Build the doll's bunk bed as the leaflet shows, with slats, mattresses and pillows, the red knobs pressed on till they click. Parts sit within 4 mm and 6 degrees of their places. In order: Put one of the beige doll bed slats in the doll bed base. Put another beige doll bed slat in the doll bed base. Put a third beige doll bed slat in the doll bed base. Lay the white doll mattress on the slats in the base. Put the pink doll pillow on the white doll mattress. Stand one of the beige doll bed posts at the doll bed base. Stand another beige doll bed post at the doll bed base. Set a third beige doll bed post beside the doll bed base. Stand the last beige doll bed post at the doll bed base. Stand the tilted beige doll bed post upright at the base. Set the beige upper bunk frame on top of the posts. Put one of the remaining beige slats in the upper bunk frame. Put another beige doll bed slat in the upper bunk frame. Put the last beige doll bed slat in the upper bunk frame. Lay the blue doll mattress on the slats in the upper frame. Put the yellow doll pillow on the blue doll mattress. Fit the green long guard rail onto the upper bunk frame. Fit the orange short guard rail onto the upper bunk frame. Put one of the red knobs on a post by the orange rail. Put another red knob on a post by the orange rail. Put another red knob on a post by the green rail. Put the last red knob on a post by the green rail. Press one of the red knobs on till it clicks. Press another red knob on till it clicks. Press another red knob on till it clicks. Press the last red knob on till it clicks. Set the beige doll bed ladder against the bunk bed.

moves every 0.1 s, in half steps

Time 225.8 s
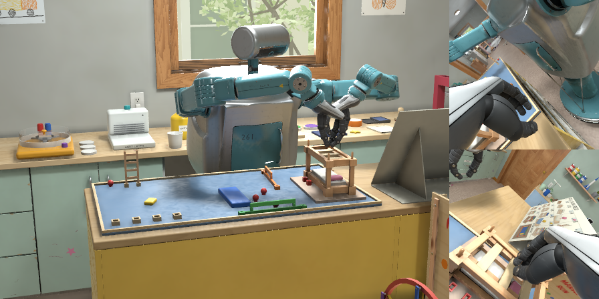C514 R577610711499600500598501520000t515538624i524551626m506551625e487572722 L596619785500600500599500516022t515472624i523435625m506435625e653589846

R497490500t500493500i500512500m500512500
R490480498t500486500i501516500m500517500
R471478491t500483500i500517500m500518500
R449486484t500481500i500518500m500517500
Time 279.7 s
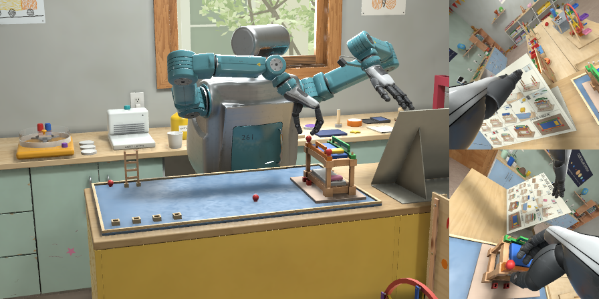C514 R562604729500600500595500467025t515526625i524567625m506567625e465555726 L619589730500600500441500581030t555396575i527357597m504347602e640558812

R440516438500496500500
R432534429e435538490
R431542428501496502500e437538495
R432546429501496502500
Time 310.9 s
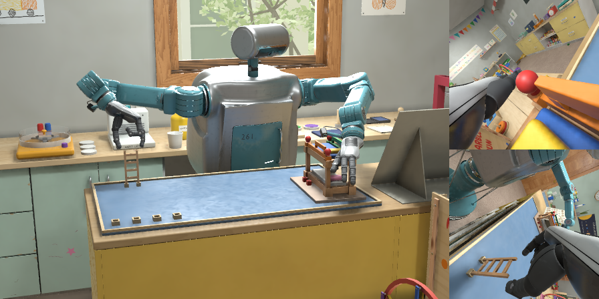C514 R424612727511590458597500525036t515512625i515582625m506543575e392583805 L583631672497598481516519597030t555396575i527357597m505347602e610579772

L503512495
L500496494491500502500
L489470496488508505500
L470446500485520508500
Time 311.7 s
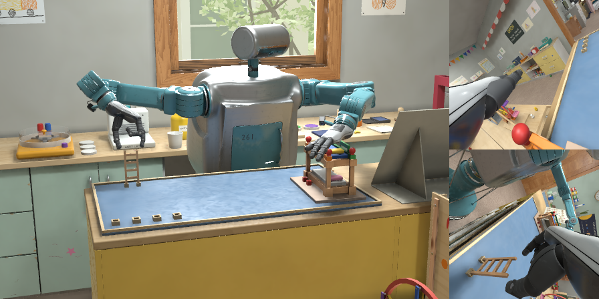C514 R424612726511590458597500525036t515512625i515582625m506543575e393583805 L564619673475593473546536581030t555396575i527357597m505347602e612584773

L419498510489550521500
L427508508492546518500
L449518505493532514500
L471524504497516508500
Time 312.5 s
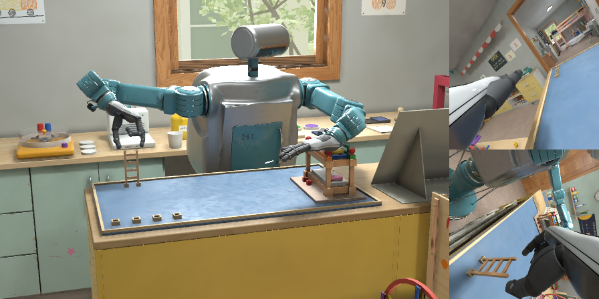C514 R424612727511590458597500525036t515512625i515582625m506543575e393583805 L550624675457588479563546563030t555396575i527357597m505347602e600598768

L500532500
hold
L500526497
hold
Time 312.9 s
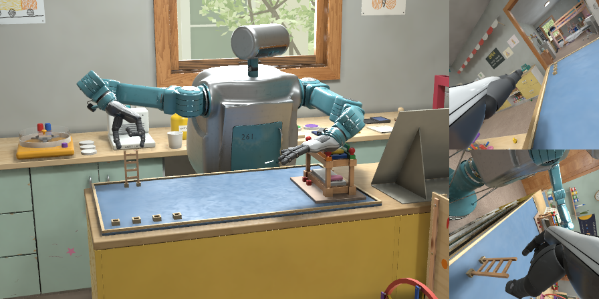C514 R424612727511590458597500525036t515512625i515582625m506543575e392583805 L550625675460590480564542564030t555396575i527357597m505347602e599597767

L500522497495500510500
L499522498
R500506497
R500518497501500502500
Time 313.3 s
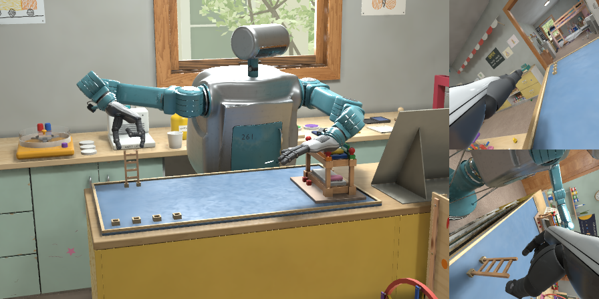C514 R424613727511590458597500525036t515512625i515582625m506543575e393583805 L550625675461590480564542564030t555396575i527357597m505347602e599597767

R500526497
R500524497 L500522497
R502516499t500504500i500495500
R502508499
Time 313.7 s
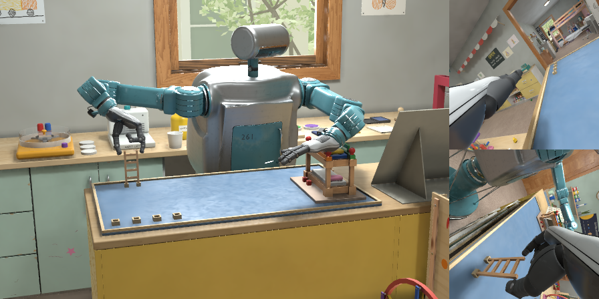C514 R424617727511590459597500526034t515513625i515580626m506543575e393584805 L550625675461590480564542564030t555396575i527357597m505347602e599597767

R500504497t500505500
Rt500504500i500495500
Rt500504500i500495500
Rt500504500i500495500
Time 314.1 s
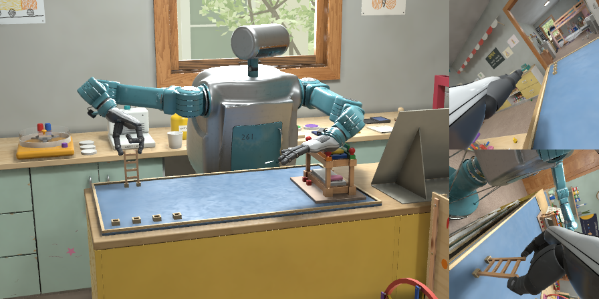C514 R423618727511590459597500525027t515517625i515574626m506543574e393584805 L550625675461590480564542564030t555396575i527357597m505347602e599597767

Rt500504500i500495500
Rt500503499i500497499m500500499
Rt500507499i500493499m500500497
R503498497t501511498i501490498 L499520498
R503486497m500500497 L499510498e512514505
R506472498t500512498i501489498m500500497 L500496497
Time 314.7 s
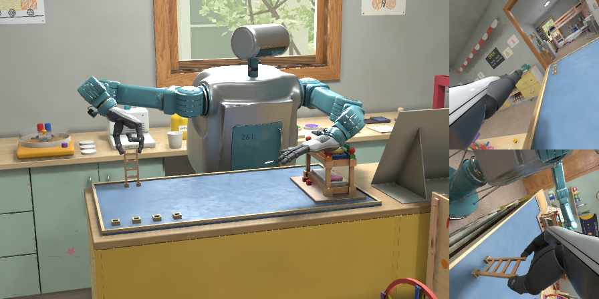C514 R424616727511590459597500525025t515519624i515573625m506543571e393583805 L550625675460590480564542564030t555396575i527357597m505347602e600597767

R524456497500492500500m500500497 L506472500497500508500
R547444496500484500500m500500497 L515448508498500504500
R574448496500476500500t501511498m500500497 L536434519502498493500
R595462496500470500500 L556436531508498485500
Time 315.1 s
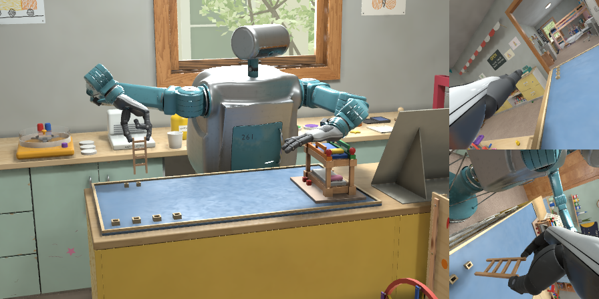C514 R433606726515590460594501535024t515519624i515573625m506543568e392582798 L554616677461590480564542564030t555396575i527357597m505347602e605592769

R607476494500466500500m500500497 L570446537511498479500
R609484494500464500500 L578458540513498478500e545444527
R611490493500464500500m500500497 L581464541514498477500
R610492491502464499500 L582468542514498477500
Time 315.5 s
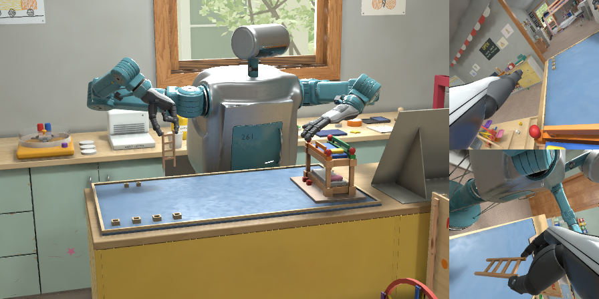C514 R453602725522591464583501555024t515519624i515573625m506543565e393583779 L568607684474595486568528568030t555396575i527357597m505347602e614580774

R608496493502464499500 L581474543513498475500
R608500493499464498500m500501499 L582480542513498475500
R611500493499464498500 L575486540514498477500
R611502493499466498500 L566496535511498479500e519474518
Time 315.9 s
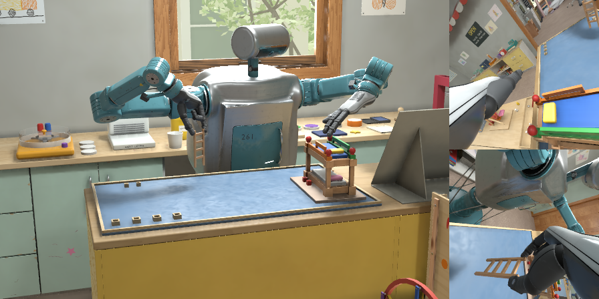C514 R480601724532591473563501577025t515519624i515573625m506544563e403589753 L588602694493600496570508571030t555396575i527357597m505347602e620574779

R611504493499466498500 L545508524508500485500
R611504493500464500500 L525514513
R611504493500464500500e606510412 L508512503503500497500
R611506493499464498500
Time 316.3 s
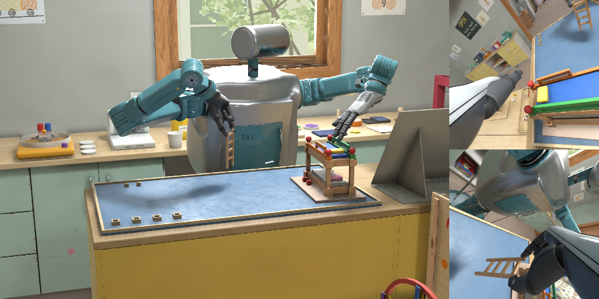C514 R504602722538591482541501591025t515519624i515573625m506544563e424593730 L595604698500600500570500571030t555396575i527357597m505347602e622572781

R611506493499466498500
R611508493499466498500
R611508493500466500500
R611508493500464500500e626490474
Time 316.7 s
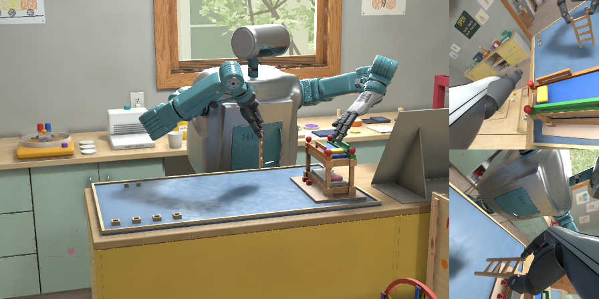C514 R527603721541591492517501599025t515519624i515573625m506544563e450594719 L595604698500600500570499571030t555396575i527357597m505347602e622572781

R611510493499464498500e628484486
R609514494499466498500e629484498
R604516494499468498500e626484509
R594518495499472498500e614476517
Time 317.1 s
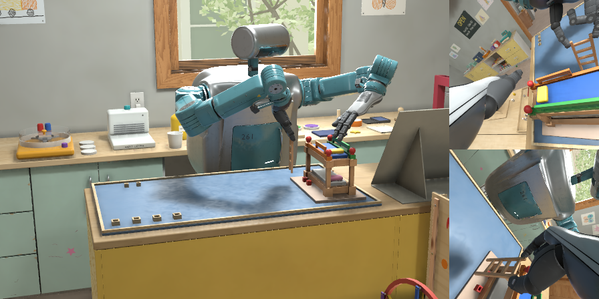C514 R550606720542591504491500600025t515519624i515573625m506544563e478590718 L595604698500600500570500571030t555396575i527357597m505347602e622572781

R567520494497480500500e577472518
R539518495497488500500e540478512
R516510497e512488505 L498498501
R504504499
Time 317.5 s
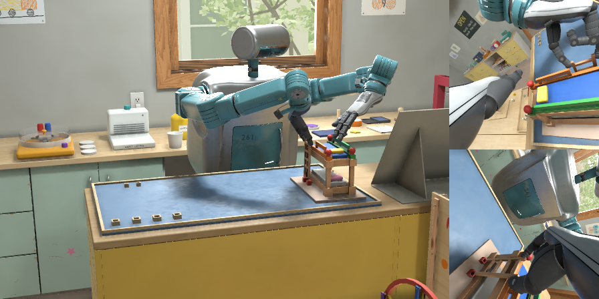C514 R561609720541591508480501598025t515519624i515573625m506544563e490586721 L594604698500600500570500571030t555396575i527357597m505347602e622572781

hold
hold
hold
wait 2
R498500501
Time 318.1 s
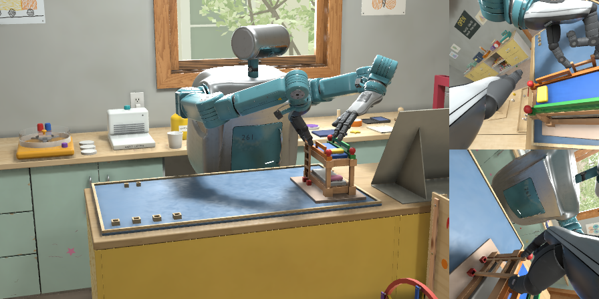C514 R560610720541591507480501598025t515519624i515573625m506544563e489586721 L595604698500600500570500571030t555396575i527357597m505347602e622572781

hold
hold
hold
R499504498502498499500
R497508497e494498500
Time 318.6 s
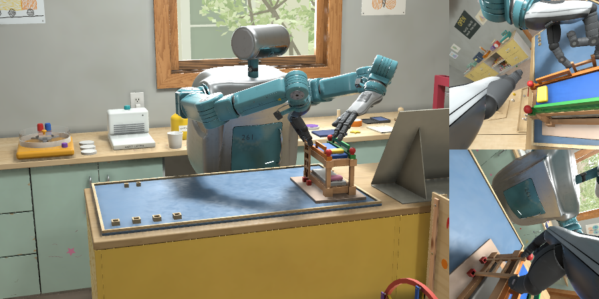C514 R560610720542590508480501598025t515519624i515573625m506544563e489586720 L595604698500600500570500571030t555396575i527357597m505347602e622572781

R499516498e493498498
R500520500e493502498
R500522500e493508498
R500518500
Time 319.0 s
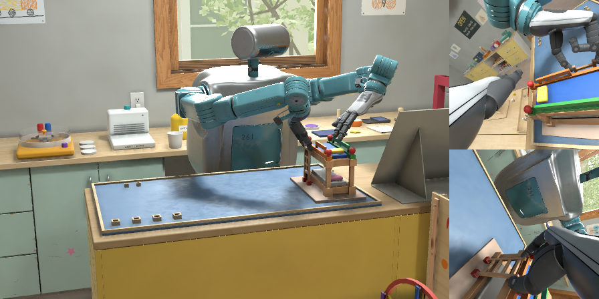C514 R560614720542590508480501598025t515519624i515573625m506544563e488586720 L595604698500600500570500571030t555396575i527357597m505347602e622572781

R500512500
hold
hold
hold
Rt500505499i501494499 L501490504
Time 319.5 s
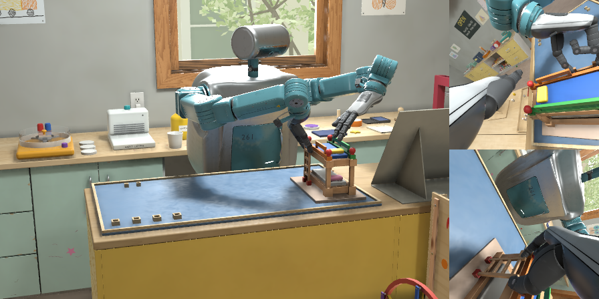C514 R560615720542590508480501598025t515519624i515573625m506544563e487587720 L594604698500600500570500571030t555396575i527357597m505347602e622572781

Rt501500500i500499500 L503476516500498500500
R500498500t500499500i500501500 L507466544500492500500
Rt500499500i500502500 L510462571500488500500
R501496502t500498500i500502500 L512464593500486500500e569474588
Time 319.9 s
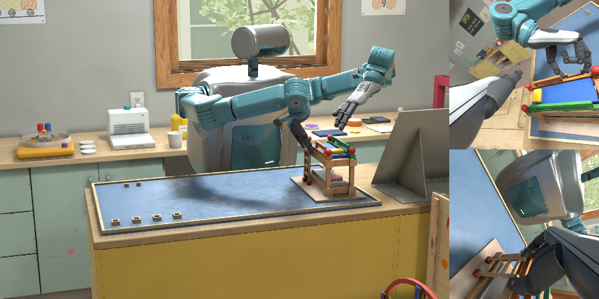C514 R560615719542590508480501598028t515517624i515575625m506544563e487587720 L596597709501600500566500576030t555396575i527357597m505347602e630569789

R500496500t500497500i500503500 L513468603500484500500
R500488500t500495500i500505500m500499504 L513472609501482502500
R497478500t500497500m500500506 L513474609501482502500
R486464505500500506500m500500506 L514476610501482502500
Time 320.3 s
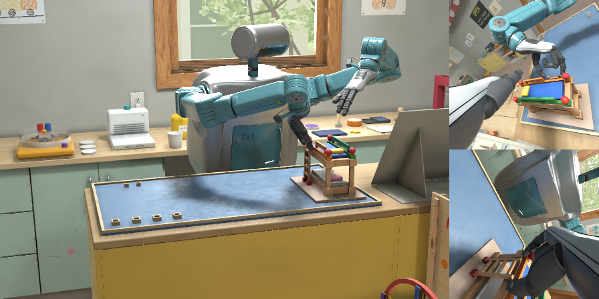C514 R560611720542591508480501598034t515513624i515580625m506544567e488586720 L599591732500600499555500583030t555396575i527357597m505347602e642566809

R468456509499500511500m500500506 L514478610501482502500e534498596
R442464516496500517500m500500505 L514480610501482502500e526500597
R419480523494500524500m500500504 L514484607503484500500e521506593
R406496527495500528500m500500503 L513488603503484500500
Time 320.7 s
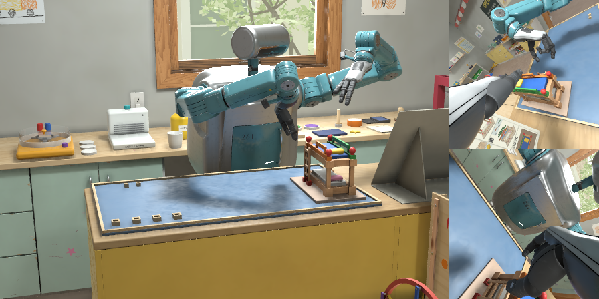C514 R546605723529596505480501598034t515513624i515580625m506544573e481582719 L602587754500600499544501590030t555396575i527357597m505347602e649566830

R403508526495500531500e432494493 L512496593503486500500
R405520525495500531500 L509508564501490502500
R408528525497500530500 L505514536501494502500
R419544523498500525500 L502510514
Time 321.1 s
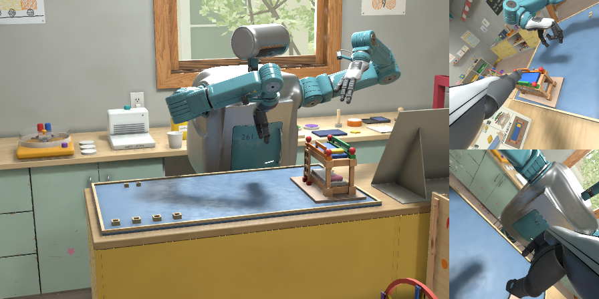C514 R528609728511599501480501598034t515513624i515580625m506544574e467582718 L603588766500600499538501592030t555396575i527357597m505347602e651571842

R436552519497500521500 L501504504
R462548512499500514500 L500500500502500499500
R484534503e487510501
R496518501
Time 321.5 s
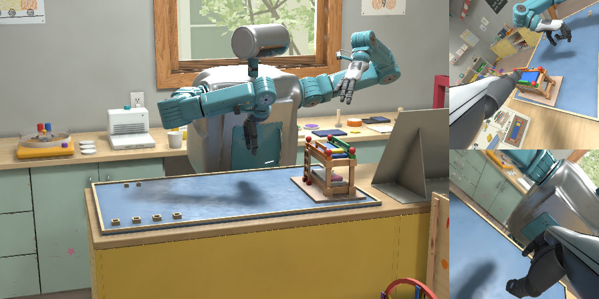C514 R518619731501600500480500598034t515513624i515580625m506544574e460586718 L604589767500600500538500593030t555396575i527357597m505347602e651571843

hold
R500502500
hold
hold
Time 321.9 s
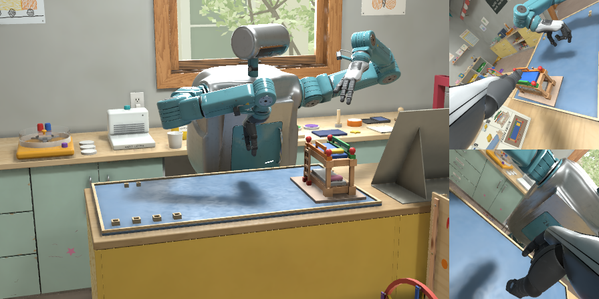C514 R518619731501600500480500598034t515513624i515580625m506544574e460586718 L604589767500600500538500593030t555396575i527357597m505347602e651571843

hold
hold
hold
hold
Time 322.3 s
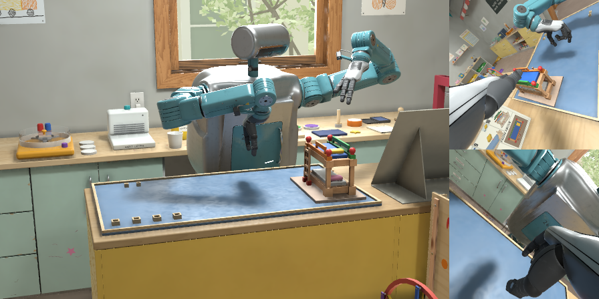C514 R518619731501600500480500598034t515513624i515580625m506544574e460586718 L603589767500600500538500593030t555396575i527357597m505347602e651571843

hold
hold
hold
hold
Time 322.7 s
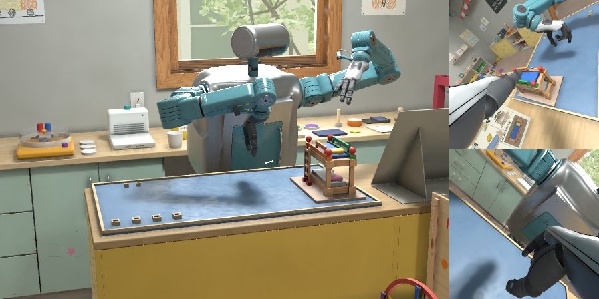C514 R518619731501600500480500598034t515513624i515580625m506544574e460586718 L603589767500600500538500593030t555396575i527357597m505347602e651571843

done
